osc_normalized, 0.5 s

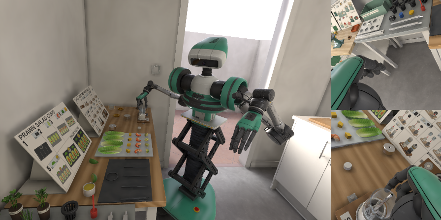R 134 -494 908, 3 21 -98, 99 -12 0, 33, tips 15 13 124, 15 79 125, 7 45 63, -10 43 56, -22 42 51. L 371 386 1064, 0 0 -100, -100 0 0, 96, tips 15 12 123, 21 -106 124, 4 -106 125, -13 -107 122, -28 -104 102. Base. Camera 1052 570 1397, -71 -62 -33, -68 73 10

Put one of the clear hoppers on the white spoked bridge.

[0.004, 0.007, -0.057, 0.000, 0.000, 0.000, 0.63, 0.009, -0.005, 0.000, 0.000, 0.000, 0.000, 0.000, 0.000, 0.000, 0.000, 0.000, 0.000, 0.000, 0.000, 0.000, 0.000, 0.000, 0.000, 0.000, 0.000, 0.000, -1.00, 0.000, 0.000, 0.000, 0.000, 0.000, 0.000, 0.000, 0.000, 0.000, 0.000, 0.000, 0.000, 0.000, 0.000, 0.000, 0.000, 0.000, 0.000]
